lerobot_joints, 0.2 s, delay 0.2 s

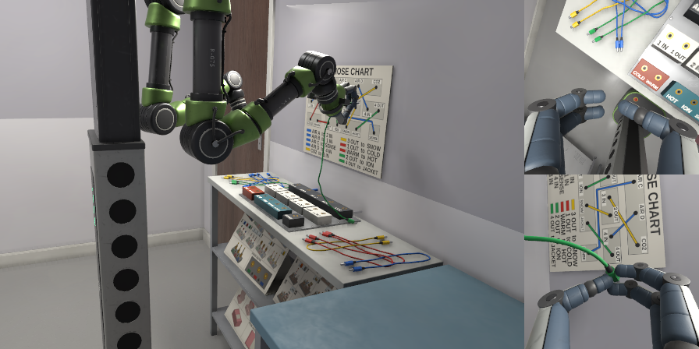R joints -4 -9 135 15 -87 -16, 550 -114 1250, 90 41 -15, 15 3 99, 0, tips 0 -7 129, 12 13 132, -12 1 127. L joints 25 -15 130 25 -104 99, 357 339 1062, 0 30 -95, 46 -85 -27, 16, tips 0 17 129, 12 -16 131, -12 -16 131. Torso joints 814. Base. Camera -215 -1118 1334, 41 88 -24, 91 -42 3
{"right_j1.pos": -3.5, "right_j2.pos": -8.7, "right_j3.pos": 135.2, "right_j4.pos": 14.9, "right_j5.pos": -87.2, "right_j6.pos": -15.7, "right_grip.pos": 0, "right_thumb_x.pos": 0.0, "right_thumb_y.pos": -7.1, "right_thumb_z.pos": 129.1, "right_index_x.pos": 11.5, "right_index_y.pos": 12.7, "right_index_z.pos": 131.7, "right_middle_x.pos": -11.5, "right_middle_y.pos": 0.9, "right_middle_z.pos": 127.5, "left_j1.pos": 24.5, "left_j2.pos": -15.1, "left_j3.pos": 130.0, "left_j4.pos": 25.0, "left_j5.pos": -104.4, "left_j6.pos": 98.5, "left_grip.pos": 12, "left_thumb_x.pos": 0.0, "left_thumb_y.pos": 16.8, "left_thumb_z.pos": 129.4, "left_index_x.pos": 11.5, "left_index_y.pos": -15.9, "left_index_z.pos": 130.7, "left_middle_x.pos": -11.5, "left_middle_y.pos": -15.9, "left_middle_z.pos": 130.7, "t1.pos": 814.3, "forward.pos": 0.0, "left.pos": 0.0, "turn_left.pos": 0.0}

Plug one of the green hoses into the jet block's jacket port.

{"right_j1.pos": -1.4, "right_j2.pos": -8.6, "right_j3.pos": 136.6, "right_j4.pos": 16.3, "right_j5.pos": -89.2, "right_j6.pos": -16.9, "right_grip.pos": 0, "right_thumb_x.pos": 0.0, "right_thumb_y.pos": -1.4, "right_thumb_z.pos": 126.3, "right_index_x.pos": 11.5, "right_index_y.pos": -3.3, "right_index_z.pos": 119.7, "right_middle_x.pos": -11.5, "right_middle_y.pos": -1.4, "right_middle_z.pos": 126.2, "left_j1.pos": 24.5, "left_j2.pos": -15.1, "left_j3.pos": 130.0, "left_j4.pos": 25.0, "left_j5.pos": -104.3, "left_j6.pos": 98.5, "left_grip.pos": 13, "left_thumb_x.pos": 0.0, "left_thumb_y.pos": 17.0, "left_thumb_z.pos": 129.5, "left_index_x.pos": 11.5, "left_index_y.pos": -16.1, "left_index_z.pos": 130.5, "left_middle_x.pos": -11.5, "left_middle_y.pos": -16.1, "left_middle_z.pos": 130.5, "t1.pos": 814.3, "forward.pos": 0.0, "left.pos": -0.1, "turn_left.pos": 0.0}
